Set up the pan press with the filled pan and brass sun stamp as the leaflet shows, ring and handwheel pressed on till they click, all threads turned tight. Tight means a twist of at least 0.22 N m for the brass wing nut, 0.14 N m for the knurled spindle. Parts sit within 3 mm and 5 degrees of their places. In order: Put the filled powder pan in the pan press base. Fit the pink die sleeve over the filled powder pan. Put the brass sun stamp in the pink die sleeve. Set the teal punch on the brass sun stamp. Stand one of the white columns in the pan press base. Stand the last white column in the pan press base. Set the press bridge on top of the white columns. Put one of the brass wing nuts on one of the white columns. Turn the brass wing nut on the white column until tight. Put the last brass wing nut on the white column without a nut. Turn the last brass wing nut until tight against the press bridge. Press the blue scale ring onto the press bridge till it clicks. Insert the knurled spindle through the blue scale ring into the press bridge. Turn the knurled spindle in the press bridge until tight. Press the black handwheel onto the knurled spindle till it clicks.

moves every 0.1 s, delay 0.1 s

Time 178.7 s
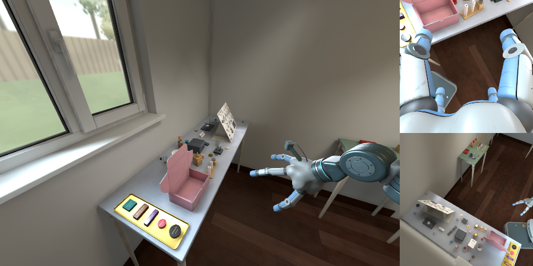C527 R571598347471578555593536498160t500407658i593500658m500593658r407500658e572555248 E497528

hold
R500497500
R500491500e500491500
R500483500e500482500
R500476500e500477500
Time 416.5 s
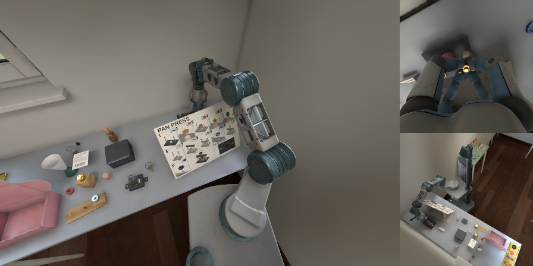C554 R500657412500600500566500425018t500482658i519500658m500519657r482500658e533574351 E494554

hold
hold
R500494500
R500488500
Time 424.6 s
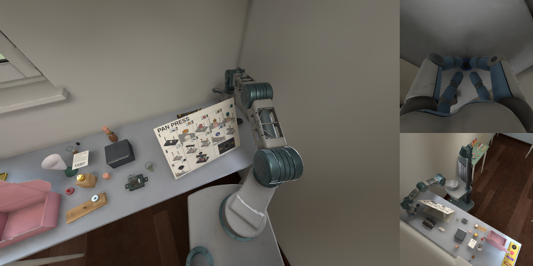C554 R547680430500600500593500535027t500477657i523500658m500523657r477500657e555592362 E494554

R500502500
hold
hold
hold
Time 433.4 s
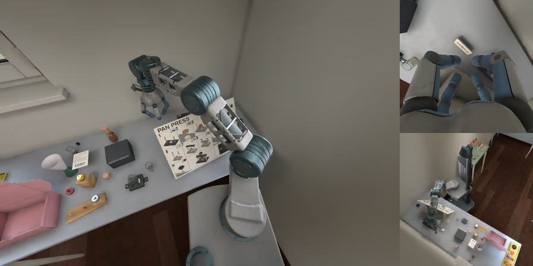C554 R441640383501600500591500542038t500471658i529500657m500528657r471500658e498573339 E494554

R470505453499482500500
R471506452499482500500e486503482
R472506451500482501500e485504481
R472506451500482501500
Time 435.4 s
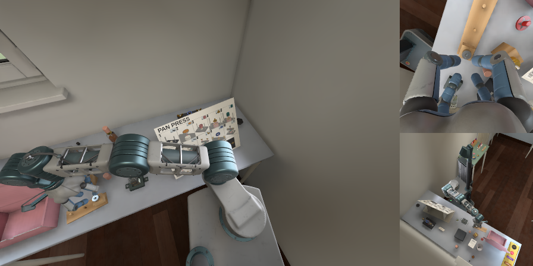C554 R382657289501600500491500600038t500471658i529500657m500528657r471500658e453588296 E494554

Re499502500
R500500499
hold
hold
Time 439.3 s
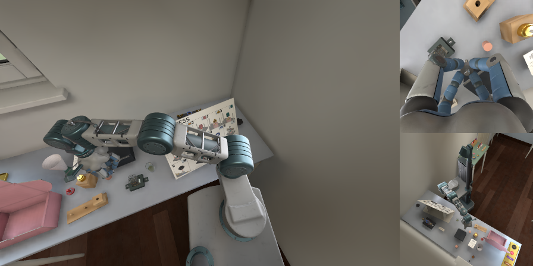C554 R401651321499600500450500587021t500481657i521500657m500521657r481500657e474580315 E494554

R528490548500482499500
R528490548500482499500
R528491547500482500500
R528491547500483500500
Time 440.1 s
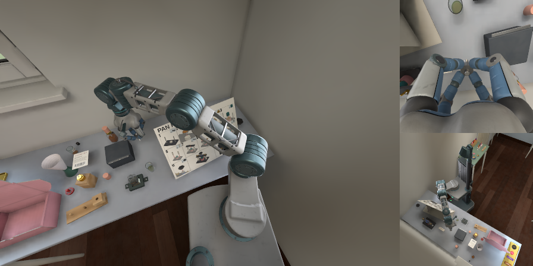C554 R426643360500600500414500550021t500481657i521500657m500521657r481500657e492575332 E494554

R528490547500482500500
R528490547500482500500
R531492545500482500500
R535493542501482500500e515498516
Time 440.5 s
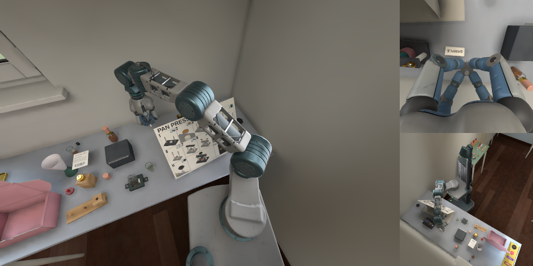C554 R438639380500600499403500526021t500481657i521500657m500521657r480500657e499575341 E494554

R540495537501482500500e521493511
R544496532500482500500
R549497528500482500500
R551499524500482500500
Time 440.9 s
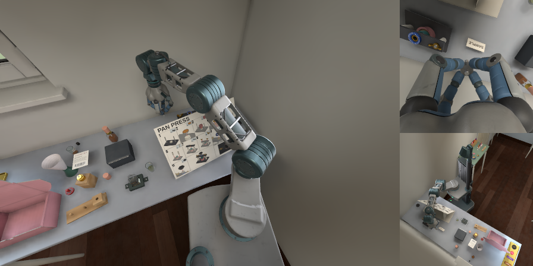C554 R456637395500600499400500500021t500481657i521500657m500521657r480500657e510573346 E494554

R551499521501482500500
R550501520501483499500
R546506519500484499500
R538512516500487500500
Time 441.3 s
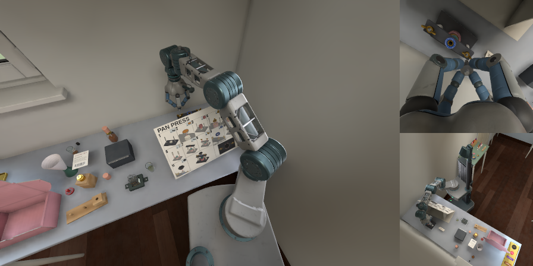C554 R477637404500600500403500475021t500481657i521500657m500521657r480500657e523571347 E494554

R522516510500492500500
R508517503
R500511500
hold
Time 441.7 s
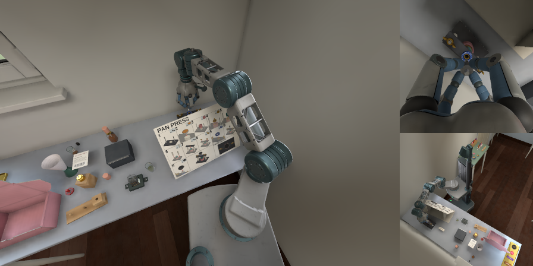C554 R485644407500600500406500465021t500481657i521500657m500521657r480500657e526573348 E494554

R501500500i482501490r517501491
hold
hold
R500505499
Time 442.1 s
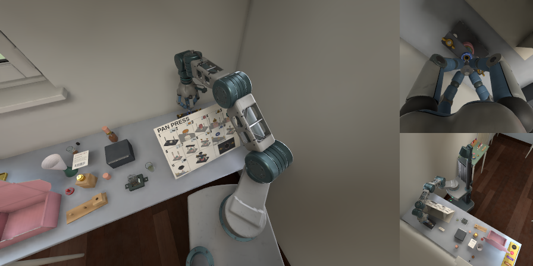C554 R485644407500600500406500465021t500481657i521500657m500521657r480500657e526573348 E494554

R500509499i482501491r517501492
R500510499
R499509500
R500510500
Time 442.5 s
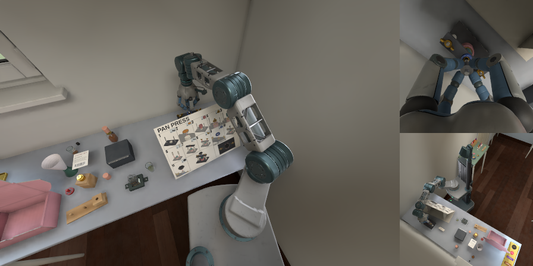C554 R485648407500600500406500465021t500481657i521500657m500521657r480500657e526574348 E494554

R500511500
R500512500
R500511500
R500507500
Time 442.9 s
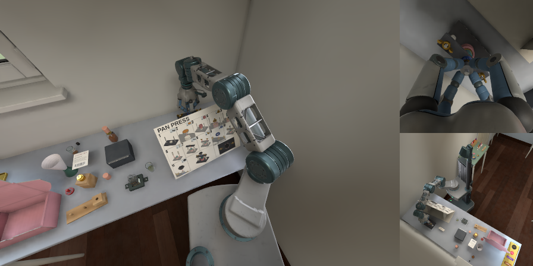C554 R485653407500600500406500465021t500481657i521500657m500521657r480500657e526575349 E494554

hold
Ri482501490r517501491
hold
hold
R499500499500501501500
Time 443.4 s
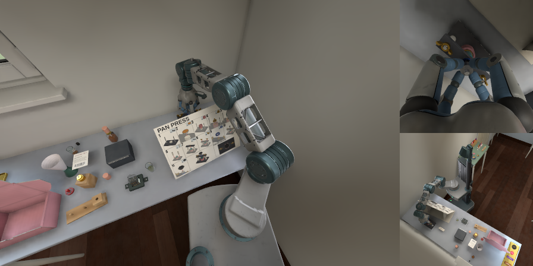C554 R485654407500600500406500465021t500480657i521500657m500521657r481500657e526575349 E494554

R499500499500505501500
R499500499500523500500e500503500
R499500500500542500500
R499500500500552500500
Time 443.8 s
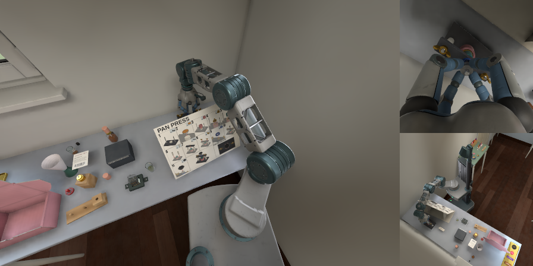C554 R485654407500600500400500506021t500480657i521500657m500521657r481500657e526576348 E494554

R499499500500554500500
R499499500500554500500
R499499500500554500500e499500500
R498499500500554501500
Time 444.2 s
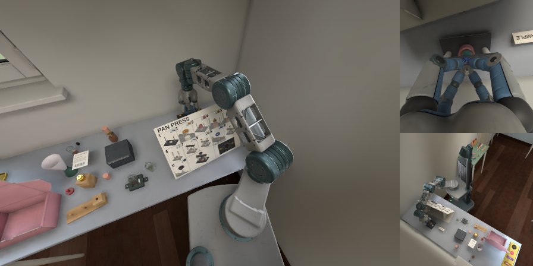C554 R486654407500600500426500567021t500480657i521500657m500521657r480500657e526574348 E494554

R498499500500554501500
R498499500500554501500
R499499501500554500500
R499499501500554500500e499500501
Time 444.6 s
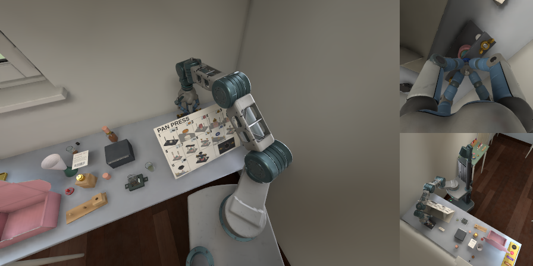C554 R485654407500600500495500600021t500480657i521500657m500521657r480500657e525573348 E494554

R499499501500554501500
R499499501500554501500
R499499501500554501500
R499499501500554500500
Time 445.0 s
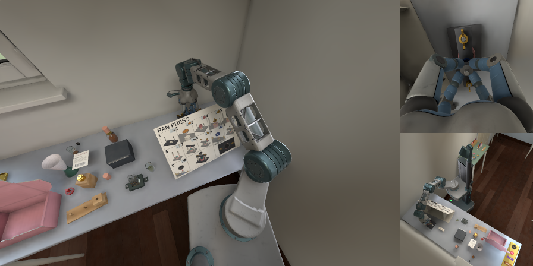C554 R485654407500600500567500575021t500480657i521500657m500521657r480500657e525572349 E494554

R499499501500554500500e499501501
R499499501500554500500
R500499501501554500500
R500499501501554500500
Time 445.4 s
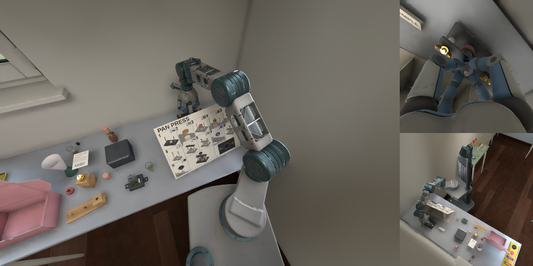C554 R485654407500600500600500506021t500481657i521500657m500521657r480500657e524572349 E494554

R500499501500554500500
R500499500500554501500
R500499500500550500500e501499499
R500499500500532500500
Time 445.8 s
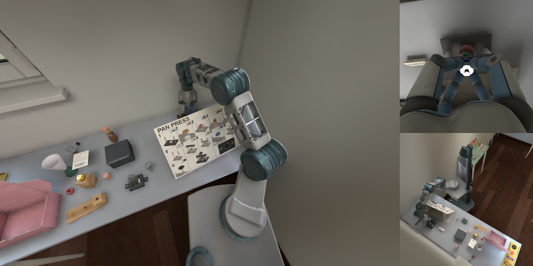C554 R485654407500600500576500435021t500481657i521500657m500521657r480500657e524570349 E494554

hold
R500499500501502500500
hold
R500499500500500500500
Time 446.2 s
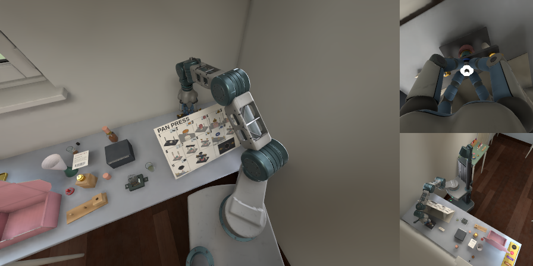C554 R485654407500600501569501427021t500481657i521500657m500521657r480500657e524571349 E494554

hold
hold
R500499500500498500500t500505498i491501496m500490495r509501496
R500499500500493500500t500501500i501500500m500501500r501500500
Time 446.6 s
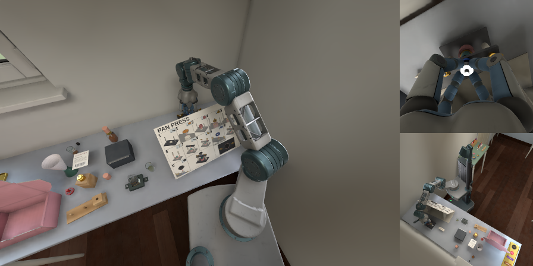C554 R485654407500600500569500428022t500480657i521500657m500521657r480500657e524571349 E494554

R500499500500476500500t500498500i502500500m500502500r498500500
R500499500500458500500t500496500i504500500m500504500r496500500
R501500500500448500500t500494500i505500500m500504500r494500500
R501500500500446500500t500495500i504500500m500504500r495500500
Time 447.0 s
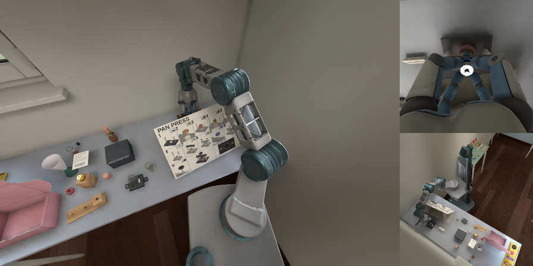C554 R485654407500600500596500472030t500476657i525500657m500525657r476500658e524571349 E494554

R500500500501446500500i502500500m500502500e502505499
R500500500501446500500
R500500499500446500500
R500500500500446500500
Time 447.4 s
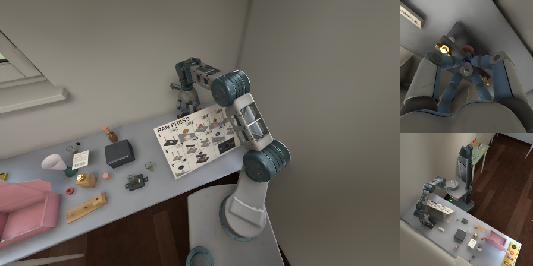C554 R485654407500600500588500548035t500473657i527500657m500527657r473500658e525572349 E494554

R500500500500447500500
R500500500500447500500e502505500
R500500500500446500500
R501500500500446500500
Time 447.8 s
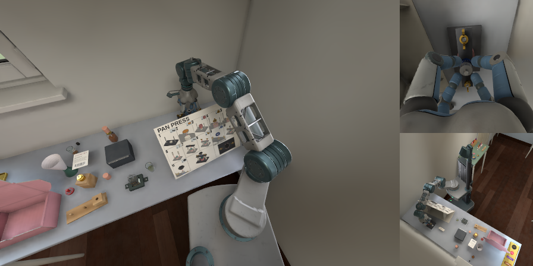C554 R485654407499600500519500598035t500473657i527500657m500527657r473500658e526573349 E494554

R500500500500446500500
R500500500500446500500
R500500500500446500500
R500500500501447500500e502506499
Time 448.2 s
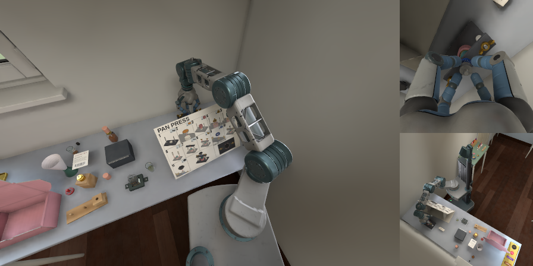C554 R485654407499600500453500588035t500473657i527500657m500527657r473500658e526574349 E494554

R500500500501447500500
R500500500500446499500
R500500500500446499500
R499500500500446500500
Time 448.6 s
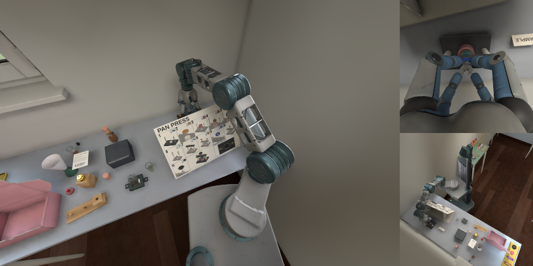C554 R485654407500600500402500520035t500473657i527500657m500527657r473500658e526575349 E494554

R501499500500446500500
R501500500500446500500e501503500
R500500499500446500500
R500500500501447500500
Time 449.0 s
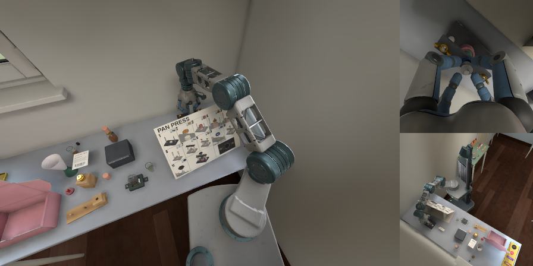C554 R486654407500600500412499453035t500473657i527500657m500527657r473500658e526576349 E494554

R499500500501447500500
R499500500500446500500e500505501
R500500500500446500500
R501500500500446500500
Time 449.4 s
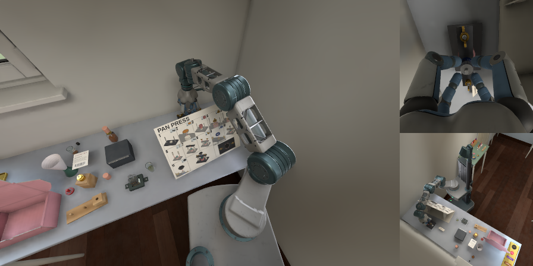C554 R485654407500600500479500402035t500473657i527500657m500527657r473500658e526577349 E494554

R500500499501446500500
R499500500501450500500
R500500500500468500500
hold
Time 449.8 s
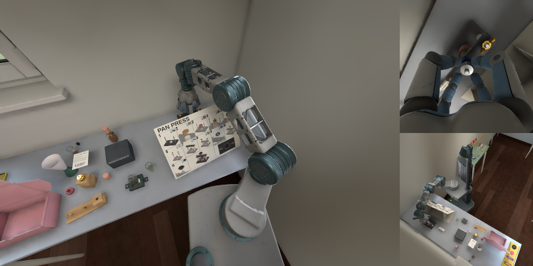C554 R485654407500600500536500407035t500473657i527500657m500527657r473500658e526577349 E494554

R500500500500498500500
hold
hold
R500500500500502500500t500505500i496500501m500495500r506500500
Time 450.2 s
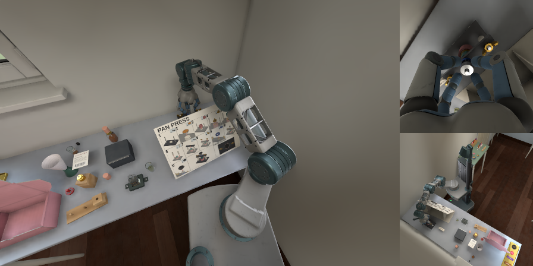C554 R485654407500600500537500407035t500473657i527500657m500527657r473500658e526577348 E494554

R500501500500504500500
R500501500500504500500t500505500i495500500m500495500r506500500
R500500500500508500500t500505500i494500500m500495500r506500500e501502499
R500500500500525500500t500505500i494500500m500495500r506500500
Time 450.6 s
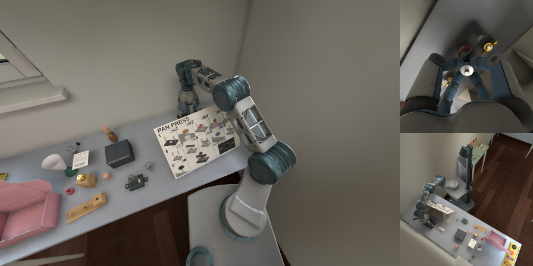C554 R485654407500600500530500405024t500479658i523500658m500522658r479500658e527577348 E494554

R500500500500545500500t500502499i496500498m500497498r504500498
R500500500500555500500t500506496i490500494m500490494r510500494e500499499
R500500500500557500500t500510494i483500490m500483491r517500490
R500499499500557500500t500512494i481500490m500482491r518500490
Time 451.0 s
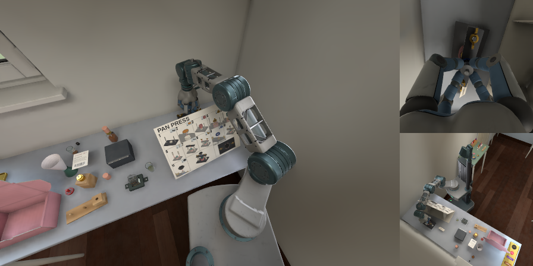C554 R485654407500600500450500413021t500480657i521500657m500521657r481500657e526577348 E494554

R500499499500557500500t500511495
R500499499500557500500
R500499499499557500500e500500501
R499499499499557501500
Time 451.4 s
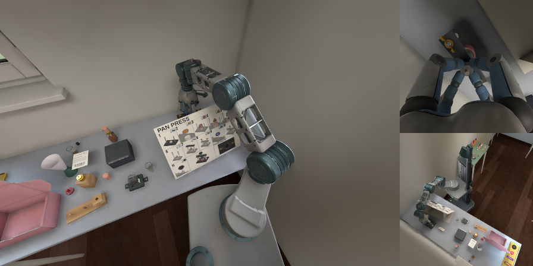C554 R485654407500600500405500468021t500480657i521500657m500520657r481500657e526575348 E494554

R499499499500557500500
R499498499500556500500e499498500
R499498500500556500500
R499498500500557501500
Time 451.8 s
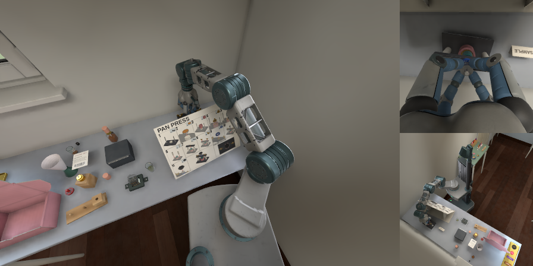C554 R485655407500600500412500548021t500480657i521500657m500521657r481500657e526575348 E494554

R499498500500557501500
R499498500500557500500e500501500
R498498500500557500500
R498498500500557500500
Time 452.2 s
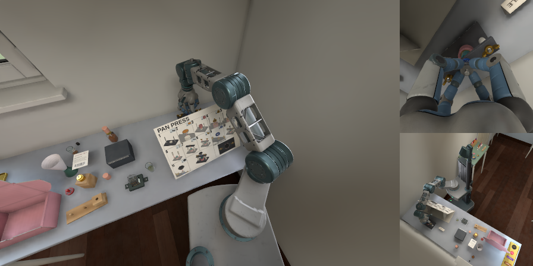C554 R486655407500600500476500597021t500480657i521500657m500521657r481500657e525575349 E494554

R498498500500557501500
R499498501501557501500
R499498501501557500500
R499498501500557500500e500500500
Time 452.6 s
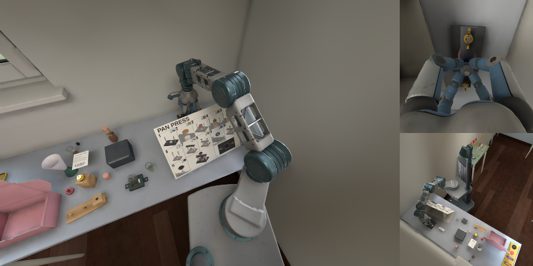C554 R485655407500600500555500583021t500481657i521500657m500521657r481500657e525573349 E494554

R499498501500557501500
R499498501501557501500
R499498501500557500500
R499498501500557500500
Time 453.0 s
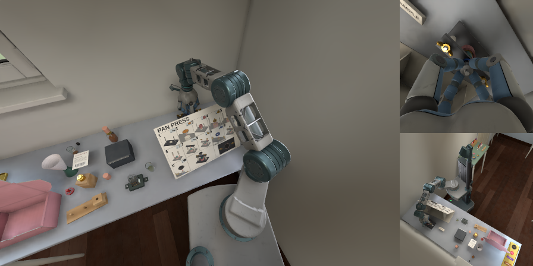C554 R485655407500600500599500516021t500481657i521500657m500521657r481500657e525572349 E494554

R500498501500557500500e500499500
R500498501501557500500
R500498501501554500500
R500498500500534500500
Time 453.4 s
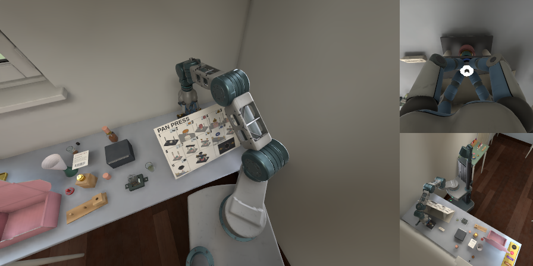C554 R485655407500600500580500440021t500481657i521500657m500521657r481500657e524571349 E494554

R500498500500513500500
hold
Rt500507497i488500494m500488495r513500494
hold
hold
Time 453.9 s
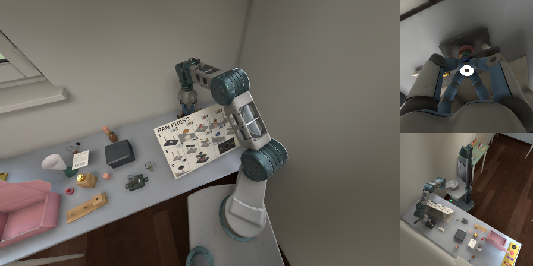C554 R485655407500600500572500431022t500480657i521500657m500521657r481500657e524571349 E494554

Ri487500494
R500497500
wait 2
R501497500500499500500t500504498i493500497m500494497r507500497
R501497500500494500500t500499500i500500499m500500499r501500500
R500497500500476500500t500498500i502500500m500502500r498500500
R500497500500458500500t500496500i504500500m500504500r496500500
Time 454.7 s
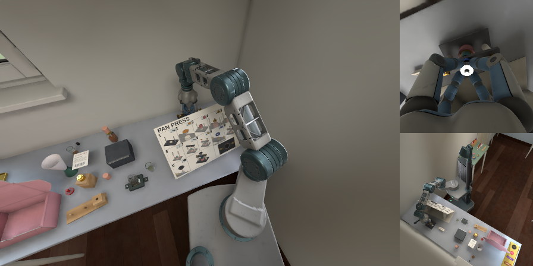C554 R485654407500600500577500437024t500479657i522500657m500522657r479500658e524570349 E494554

R500499500500449500500t500495500i505500500m500505500r494500499e503505499
R501501500500447500500
R501501500500446500500t500497500i502500500m500502500
R500500500500446500500
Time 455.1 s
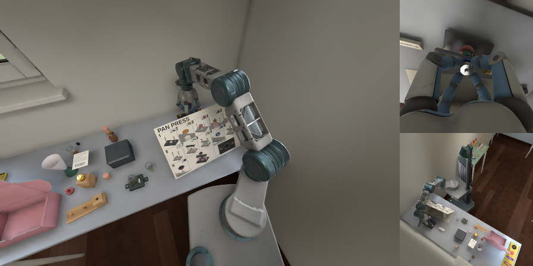C554 R485654407500600500600500504034t500474657i527500657m500527657r474500657e525572349 E494554

R499500499500446500500
R500500499500447500500e502504499
R500500500500447500500
R501500500500447500500
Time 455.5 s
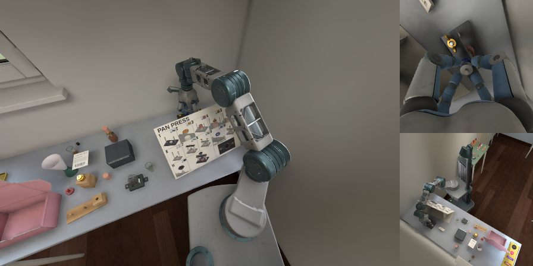C554 R485654407500600500568500573035t500473657i527500657m500527657r473500657e525573348 E494554

R500500500500446500500
R500500500500446500500
R500500500500447500500e501505501
R500500500500447500500
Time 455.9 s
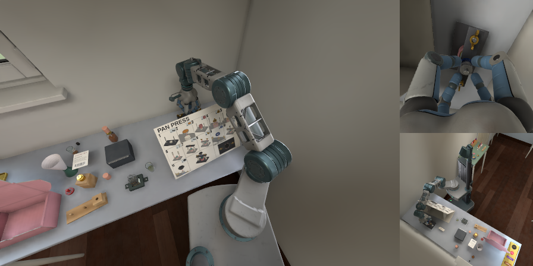C554 R485654407499600500487500599035t500473657i527500657m500527657r473500657e526573348 E494554

R500500500500447500500
R500500500500447500500
R500500500500446499500
R500500500500446500500e501504500
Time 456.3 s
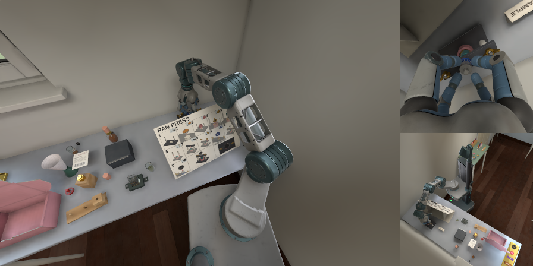C554 R485654407499600500428500569035t500473657i527500657m500527657r473500657e526574349 E494554

R499500499500447500500
R500500500501447500500
R500499500501447500500
R501500500500447500500e502504500
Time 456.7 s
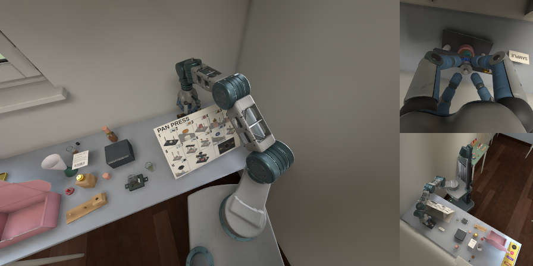C554 R485654407499600500400499499035t500473657i527500657m500527657r473500657e526575348 E494554

R501500500500447499500
R500500500500446500500
R499500499500446500500
R500500500501447500500
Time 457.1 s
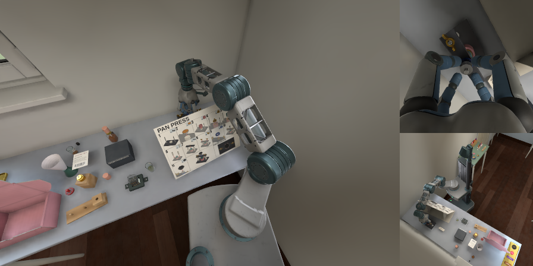C554 R485654407500600500430500429035t500473657i527500657m500527657r473500657e526576349 E494554

R500500500501447500500e501503498
R500500500500447500500
R501500500500447500500
R500500500500450500500
